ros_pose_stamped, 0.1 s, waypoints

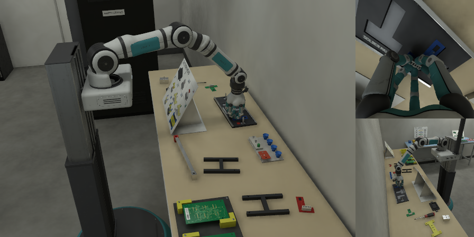R 699 214 30, -2 13 -99, -22 -97 -12, 22, tips 0 -21 146, 13 -4 146, 13 19 145, -8 10 147, -12 -3 147. Base. Camera 241 -1412 977, 8 86 -50, 99 -12 -5
pose: {position: {x: 0.6993, y: 0.2143, z: 0.0298}, orientation: {x: -0.992, y: 0.112, z: 0.015, w: 0.063}}
gripper: {position: 0.0219}
thumb: {thumb_x: 0.0000, thumb_y: -0.0214, thumb_z: 0.1456}
index: {index_x: 0.0132, index_y: -0.0043, index_z: 0.1462}
middle: {middle_x: 0.0131, middle_y: 0.0190, middle_z: 0.1454}
ring: {ring_x: -0.0079, ring_y: 0.0096, ring_z: 0.1466}
little: {little_x: -0.0118, little_y: -0.0032, little_z: 0.1468}
base: {forward: 0.0000, left: 0.0000, turn_left: 0.000}

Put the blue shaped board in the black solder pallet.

pose: {position: {x: 0.6991, y: 0.2134, z: 0.0295}, orientation: {x: -0.992, y: 0.111, z: 0.007, w: 0.064}}
gripper: {position: 0.0076}
thumb: {thumb_x: 0.0000, thumb_y: -0.0100, thumb_z: 0.1397}
index: {index_x: -0.0006, index_y: -0.0003, index_z: 0.1383}
middle: {middle_x: 0.0053, middle_y: 0.0039, middle_z: 0.1365}
ring: {ring_x: -0.0016, ring_y: 0.0025, ring_z: 0.1419}
little: {little_x: -0.0006, little_y: -0.0012, little_z: 0.1403}
base: {forward: 0.0001, left: -0.0002, turn_left: 0.000}
